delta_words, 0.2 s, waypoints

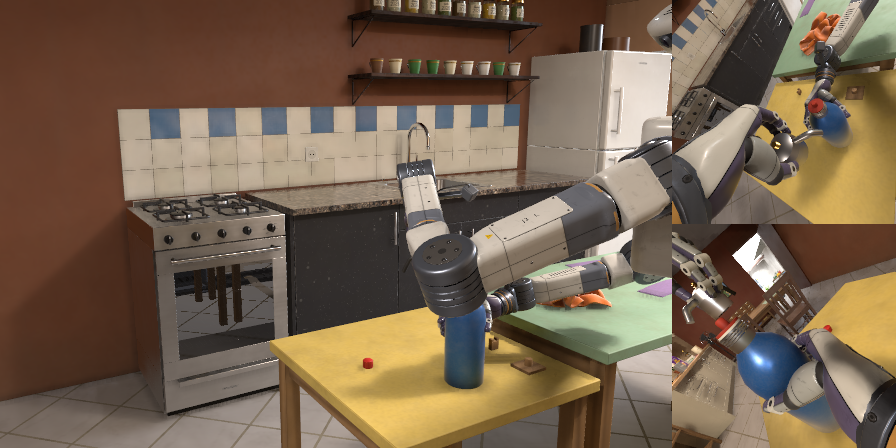R 293 501 1301, -35 21 -91, -93 0 36, 87, tips 15 -3 125, 21 102 125, 4 96 125, -13 97 122, -28 95 107. L 200 338 1251, 0 100 0, -29 0 -96, 41, tips 15 -18 124, 24 -73 125, 6 -75 125, -10 -42 56, -22 -42 51. Base. Camera 641, 0 20 98, 100 1 0

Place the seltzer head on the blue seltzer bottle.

R right 0 tipaway 0 close 15t500527501i500486503m500489500r500495501l500501499 L right 47 up 10 away 26 ccw 5 close 15t502472493i498514497m500514496r500500500l500500500 B500500500
